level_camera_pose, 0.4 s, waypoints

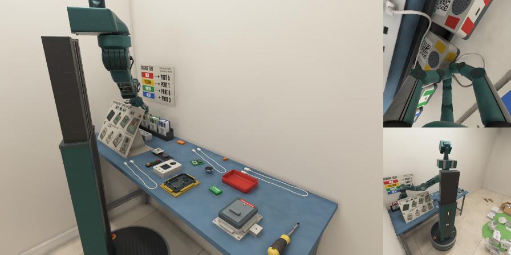R -356 431 1586, 39 79 48, 58 -61 53, 1, tips 0 1 143, 11 6 152, -11 6 152. Base. Camera 1404, 0 33 94, 100 0 0
R411608647539579548558439553001t500500500i500500500m500500500 B500500500

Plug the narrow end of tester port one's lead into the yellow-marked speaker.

R411608646539579548558439553005t500497500i502501500m497501500
